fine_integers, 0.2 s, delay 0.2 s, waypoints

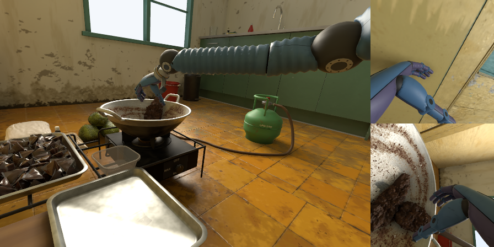R 870 -956 319, -2 -56 -83, 98 -16 8, 90, tips 15 -12 144, 23 94 142, 6 94 142, -11 95 137. L 843 -121 565, 84 -41 -35, -48 -87 -11, 116, tips 15 27 139, 23 -111 142, 6 -111 142, -11 -111 137. Camera 666 -144 487, 5 -95 -31, -99 -8 8
87031,-95573,31927,20352,16949,-5349,9032,1495,-1153,14400,2285,9362,14206,603,9395,14223,-1084,9451,13745,84321,-12117,56509,23383,-6913,16590,11620,1508,2677,13883,2305,-11088,14217,601,-11080,14210,-1054,-11149,13747

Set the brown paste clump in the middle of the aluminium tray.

87247,-95724,31027,20302,16927,-5324,9026,1502,-1170,14400,2282,9351,14205,597,9330,14220,-1080,9437,13744,84332,-12071,56568,23394,-6920,16575,11620,1505,2676,13883,2306,-11088,14217,601,-11079,14211,-1054,-11149,13747
